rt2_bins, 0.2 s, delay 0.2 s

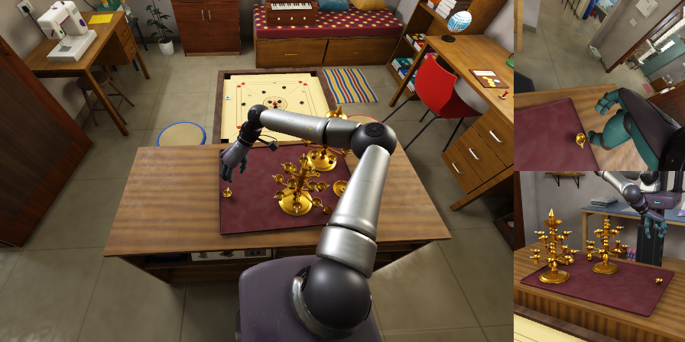R 502 178 1018, -2 7 -100, -61 79 7, 41, tips 15 19 125, 24 75 125, 6 75 126, -10 41 66, -21 39 60. Base. Head -6 54. Camera 16 146 1717, 58 -6 -81, -10 -100 0

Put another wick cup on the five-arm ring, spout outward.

0 133 135 95 127 129 131 146 128 128 128 128 128 128 128 128 128 128 128 128 128 128 128 128 128 128 128 128
